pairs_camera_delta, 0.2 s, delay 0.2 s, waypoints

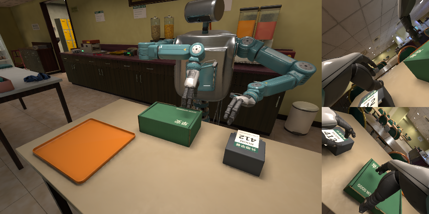R 145 -32 732, 6 86 50, -48 47 -74, 96, tips 15 -12 123, 21 106 124, 4 107 125. L 269 51 612, -52 85 -10, 46 38 80, 36, tips 15 -27 124, 21 -91 126, 4 -66 125. Base. Camera 458, -3 -89 -45

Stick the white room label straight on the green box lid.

R: position x=+0 y=+0 z=+0 grip=-1 thumb thumb_x=+0 thumb_y=+0 thumb_z=+0 index index_x=+0 index_y=+0 index_z=+0 middle middle_x=+0 middle_y=+0 middle_z=+0 | L: position x=+85 y=-28 z=+3 rotation rx=-12.9 ry=-10.4 rz=-0.1 grip=-8 thumb thumb_x=+0 thumb_y=+0 thumb_z=+0 index index_x=+0 index_y=+17 index_z=+0 middle middle_x=+0 middle_y=-1 middle_z=+0 | base forward=+0 left=+0 turn_left=+0.0
